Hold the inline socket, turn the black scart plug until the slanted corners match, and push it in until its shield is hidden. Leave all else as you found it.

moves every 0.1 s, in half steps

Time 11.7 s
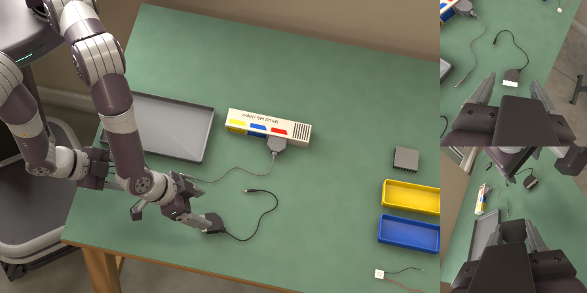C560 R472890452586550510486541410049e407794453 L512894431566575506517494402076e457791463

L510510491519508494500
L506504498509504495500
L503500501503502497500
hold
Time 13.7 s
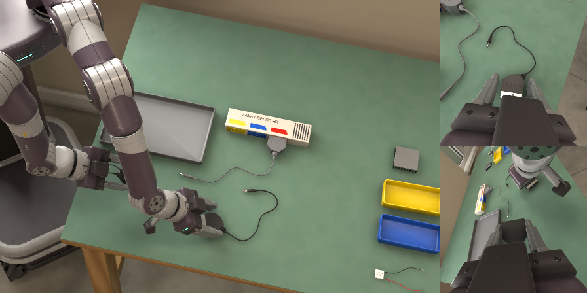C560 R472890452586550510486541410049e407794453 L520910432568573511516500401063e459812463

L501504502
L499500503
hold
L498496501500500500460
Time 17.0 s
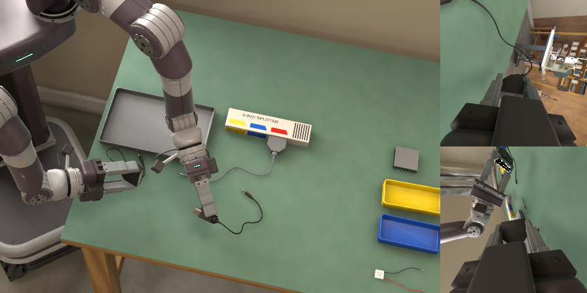C560 R472888451592525530482595474049e403808444 L515893429531546417505412453046e484798487

R536490476526506496500 L485484501461512510500
R547490470527506498500 L484486503461512509500
R556488465527506498500 L483486506463510508500
R561486461522506497500 L481486506467510509500
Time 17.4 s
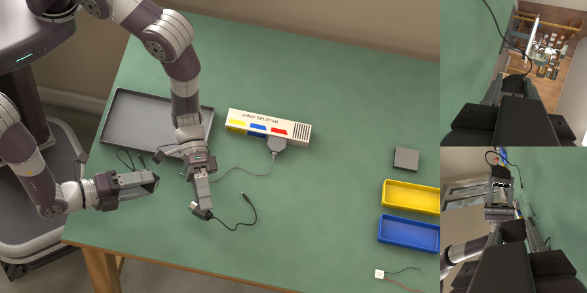C560 R483887445593517532484598495049e403815443 L512890429521524405510403477046e489807492

R559486462518506498500 L483488506473508507500
R547490470514504498500 L487492504478506503500
R531492479508504498500 L491494505485504501500
R517494486504504499500 L495494504492502501500
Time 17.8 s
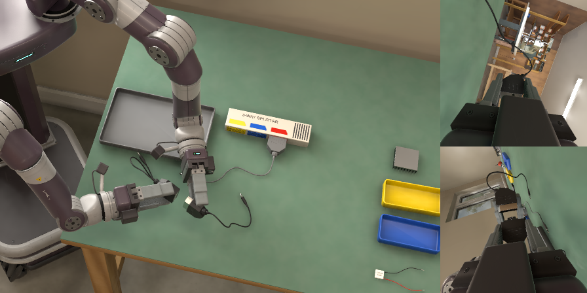C560 R494885439594513531485599506049e403823444 L510889430515510402513401492046e490814494

R510494492502502499500 L496496501496500501500
R503496497 L496496501498500501500
R500496500
hold
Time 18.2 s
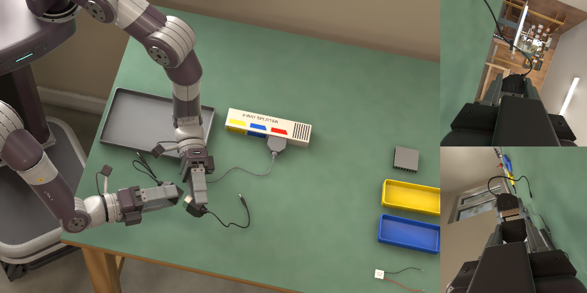C560 R495884438594512531485599507049e403825444 L509889430515508401514401494046e490815494

hold
hold
hold
hold
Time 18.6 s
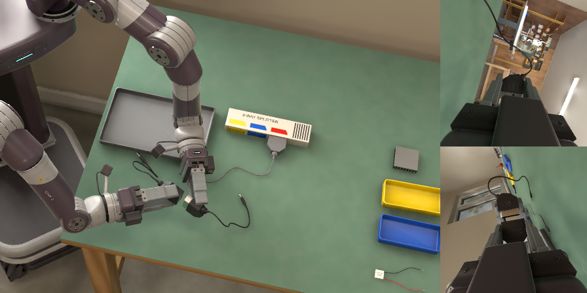C560 R495884438594512531485599507049e403824444 L509889430515508401514401494046e490815494

hold
hold
hold
hold
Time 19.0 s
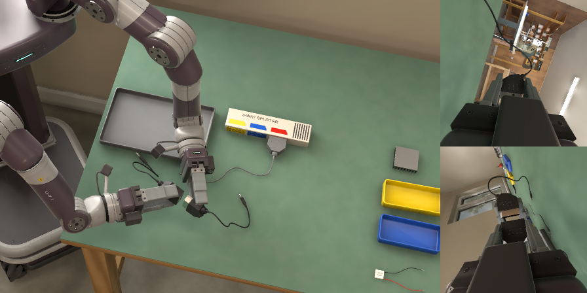C560 R495884438594512531485599507049e403824444 L509889430515508401514401494046e490815494

hold
hold
hold
hold
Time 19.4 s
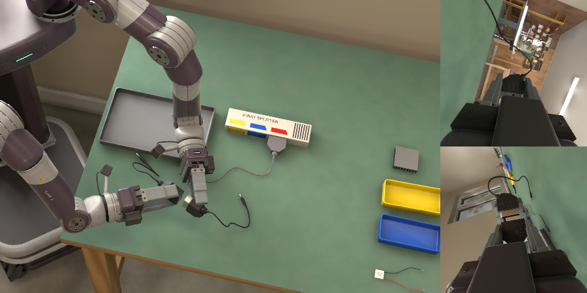C560 R495884438594512531485599507049e403824444 L509889430515508401514401494046e490815494

hold
L492502502499500504500
L487506504500500506500
L487502504
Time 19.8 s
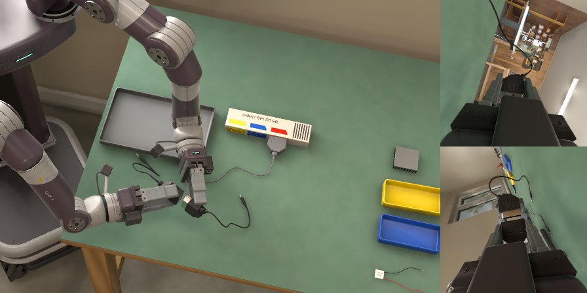C560 R495884438594512531485599507049e403824444 L508890431515508401516402494046e489816494

L489498506501502502500
L489496506
L490496508500500500500
L489496506
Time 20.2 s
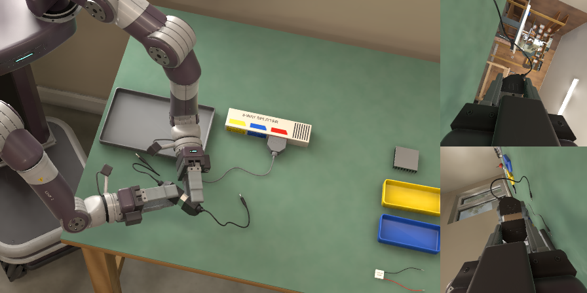C560 R495884438594512531485599507049e403824444 L506889432514509401517402494046e490815494

L489496506
L489496506
L489496506
L491496505
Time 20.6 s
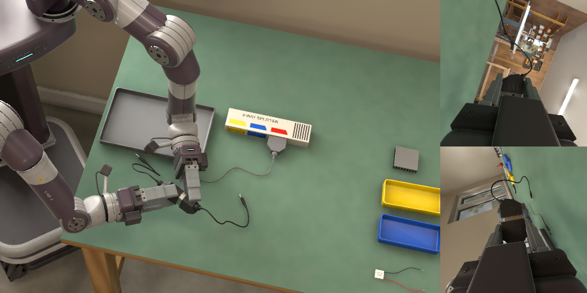C560 R495884438594512531485599507049e403824444 L505889433515509402517402494046e489815494

hold
hold
L485494507
L478492511497502499500
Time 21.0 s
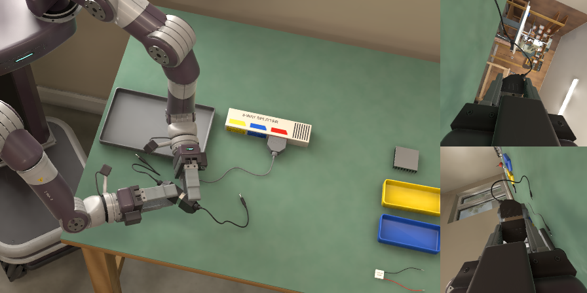C560 R495884438594512531485599507049e403824444 L505889433515509402517402494046e489814494

L477492514497502497500
L475494514497502497500
L475494514
L478494511
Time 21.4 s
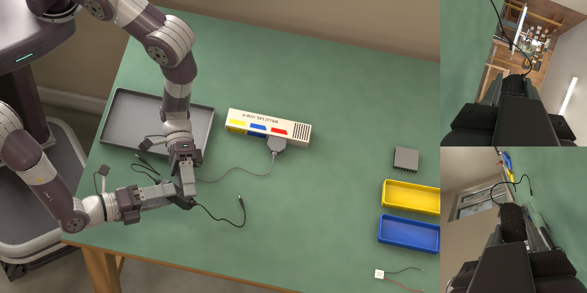C560 R494884439594511533486599507049e403824444 L503888435517508402514401495046e489814494

L482496508499506504500
L482498508502506508500
L482498508503506510500
L482498508503506510500
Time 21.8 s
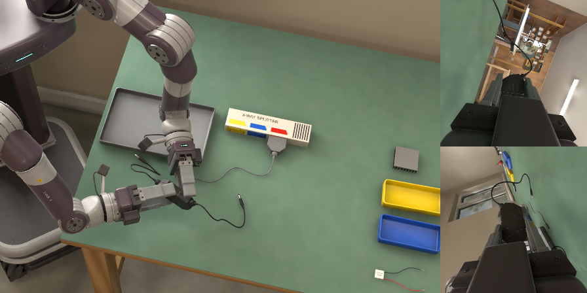C560 R494884439594512533485599507050e403824444 L502889435517510402517402493046e489813494

L483496507500506506500
L485496507499506503500
L492496502496506501500
L499498496496506499500
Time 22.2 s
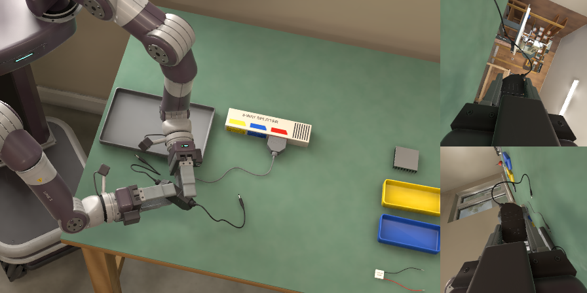C560 R494884438594512532485599507049e403824444 L503889435517510402517402493046e489813494

L504498494
L506498494
R500498500503500501500 L505498496
R497498503
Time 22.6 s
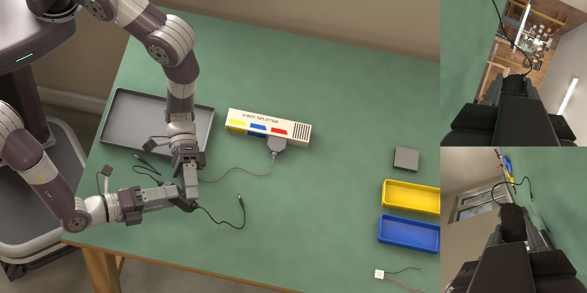C560 R496884437595512530485599506049e403825444 L504889433514509401518402494046e489814494

hold
hold
hold
L498496501499500498526
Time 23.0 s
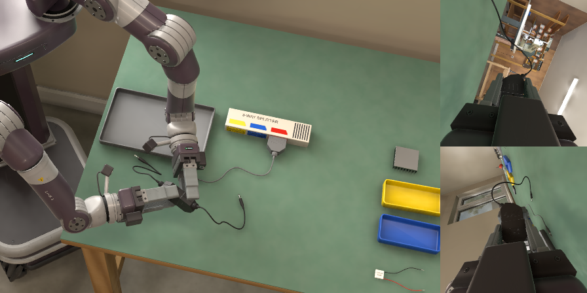C560 R496884437595512530485599507049e403825444 L504889433514509401518402494046e490814495

L495496504
L497496516
R496496501498500501500 L505492530
R496498499494498506500 L525486538
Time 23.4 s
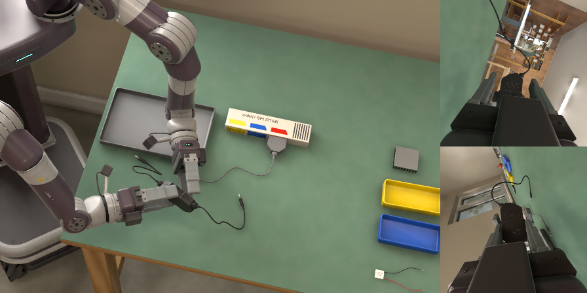C560 R495884438594513531484598507049e403824444 L504888437514509401517402494072e491814497

R496500499487494513500 L540484540
R495502497483490520500 L540484531
R492504496478490524500 L528488522
R492506494476488524500 L514492510
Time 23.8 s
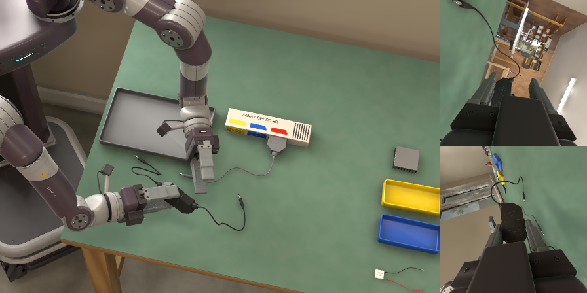C560 R495886437590529533471596494049e404817443 L512886443514509401517402494072e495812505

R492508496474486525500
R492510494471486522500 L498496501
R492512496471486520500
R493512498470486518500
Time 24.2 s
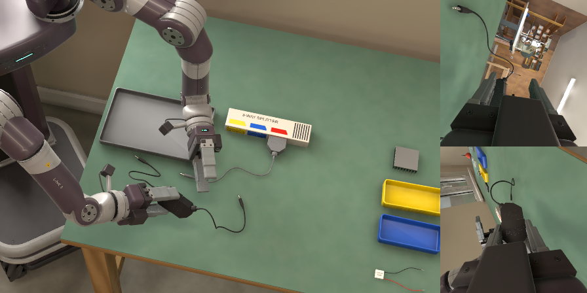C560 R494889436580550534458586471049e405812444 L513885444514509401517402494072e495811505

R493514498469486514500
R492516496468486512500
R492514496468486512500
R493516498468486510500
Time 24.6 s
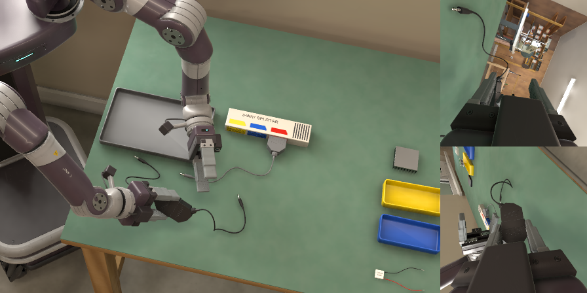C560 R493892435570565528454572448049e407809446 L513886444514509401517402494072e495811505

R494518500465488509500
R493518498465490507500
R493518498466490507500
R492520501465490507500
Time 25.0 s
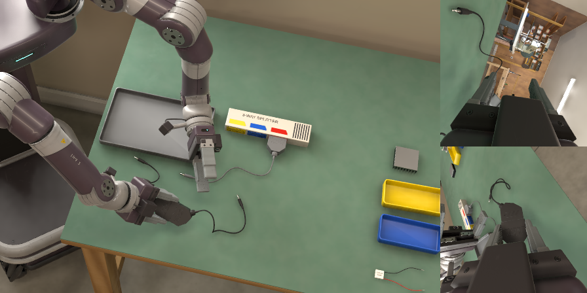C560 R492897434564575516456553428049e409807449 L513886444514509401517402494072e495811505

R494520500464490505500
R494520500464490505500
R492522501464492505500
R494522500463494503500
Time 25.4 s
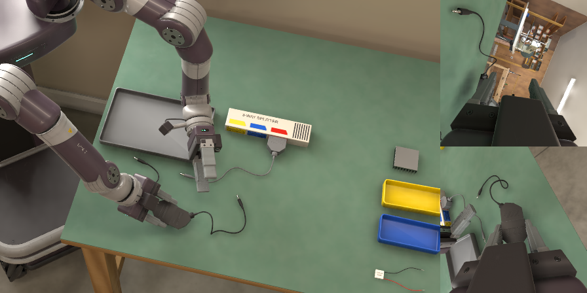C560 R492902434561579499460530413049e412807455 L513886444514509401517402494072e495811505

R494522502463494503500
R494520500468494504500
R494518502472494503500
R496512501477496501500
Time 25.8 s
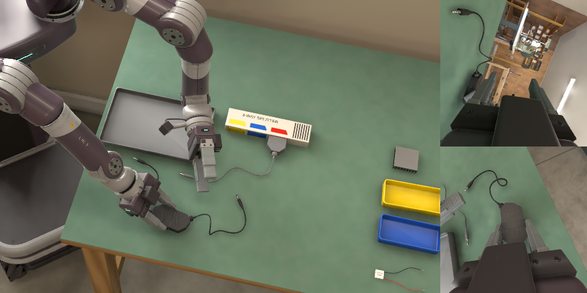C560 R491907434559579482464506407049e410813461 L513886444514509401517402494072e495811505

R494506502485498501500
R494502502494500500500
hold
hold
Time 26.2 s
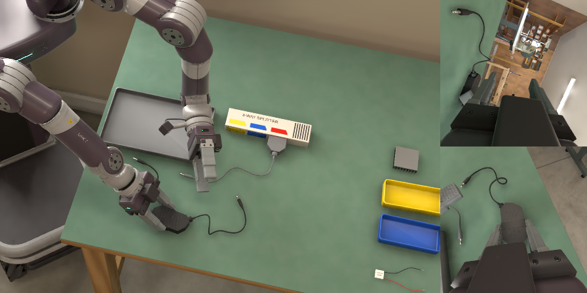C560 R491909434559578478464500407049e409816464 L513886444514509401517402494072e495811505

hold
hold
hold
hold
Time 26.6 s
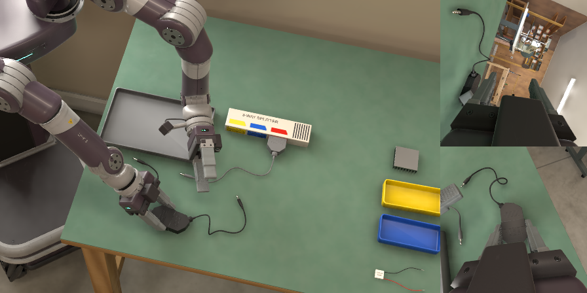C560 R491909434559578478464500407049e409816464 L513886444514509401517402494072e495811505

R498496501500500500521
hold
hold
hold
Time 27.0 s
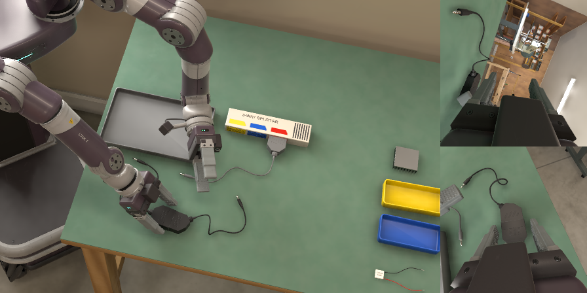C560 R491908434559578478464500407070e409816463 L513886444514509401517402494072e495811505

R494496502
R489486504
R482472508
R474452511
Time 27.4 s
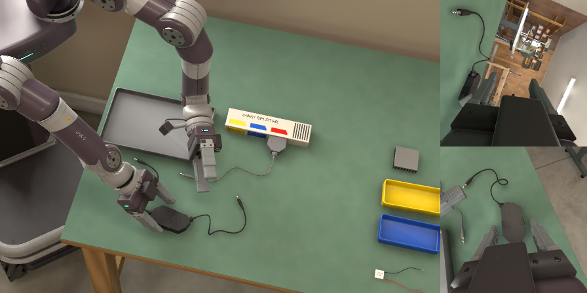C560 R490906434559577478464500407070e407813464 L513886444514509401517402494072e495811505

R470438512
R474432511
R478432509
R483442506
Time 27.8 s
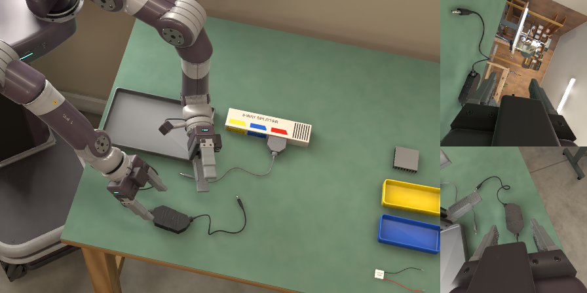C560 R485892436559577478465500407070e402800466 L513885444514509401517402494072e495811505

R485460505 L498498501
R490480503
R494492502
hold
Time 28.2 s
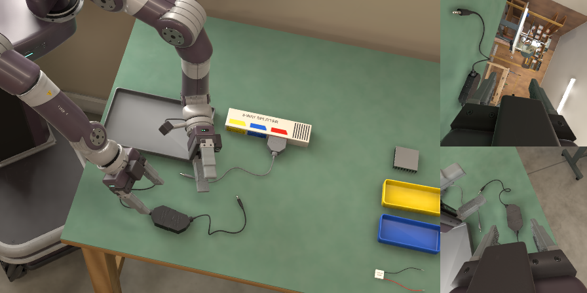C560 R483887437559577478464500407070e401795467 L513886444514509401517402494072e495812505

hold
hold
hold
hold
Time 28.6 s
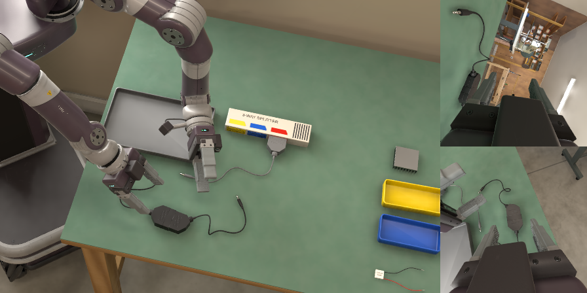C560 R483887437559578478464500407070e401794466 L513886444514509401517402494072e495811505

hold
hold
hold
hold
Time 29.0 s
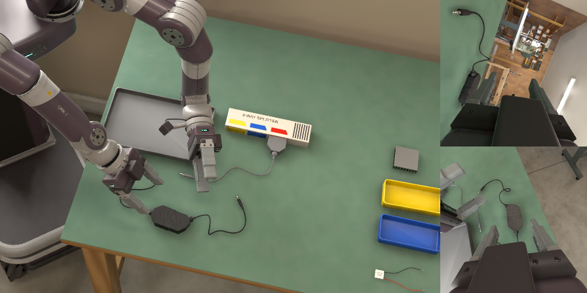C560 R483887437559578478464500407070e401794466 L513886444514509401517402494072e495811505

done
